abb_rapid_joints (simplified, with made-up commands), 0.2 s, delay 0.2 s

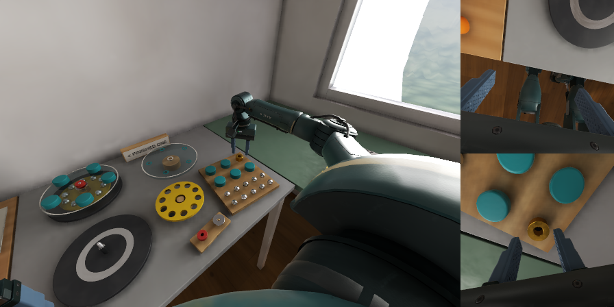R joints 62 60 -57 73 -106 93 -118, 506 -464 58, 0 -1 -100, 80 60 0, 44. L joints 108 51 -94 136 -75 89 -96, 300 159 178, -1 0 -100, 0 -100 0, 110. Torso joints 349. Base. Head -41 38. Camera 95 -56 490, 60 -52 -61, -65 -76 0
T_ROB_R: MoveAbsJ [61.8,59.7,-57.0,73.1,-106.3,93.5,-118.0], v10, fine, tool0;
T_ROB_R: g_MoveTo 44.5;
T_ROB_L: MoveAbsJ [107.8,50.8,-94.2,135.5,-74.7,88.6,-95.8], v10, fine, tool0;
T_ROB_L: g_MoveTo 110.0;
Set_torso [348.6];
Set_base [0.0,0.0,0.0];
Set_head [-40.6,37.7];

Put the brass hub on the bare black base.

T_ROB_R: MoveAbsJ [59.4,59.1,-57.7,72.9,-106.8,90.5,-117.4], v80, fine, tool0;
Set_base [-0.1,0.1,0.0];
